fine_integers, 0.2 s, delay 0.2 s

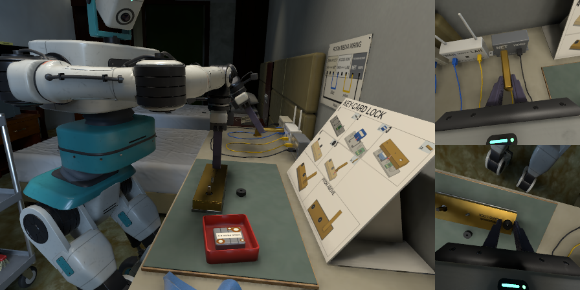R 361 89 57, 0 0 -100, -35 94 0, 33. L 435 401 104, 55 14 -82, 26 -97 0, 21. Base. Camera 609 -606 344, -32 90 -30, 94 35 4
36079,8934,5707,-5601,30902,69,3344,43470,40136,10388,-29042,-3826,-9066,2138,0,0,0

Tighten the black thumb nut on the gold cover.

36074,8936,5707,-15736,27131,1,2044,43463,40131,10429,-29032,-3825,-9088,1150,-9,1,0
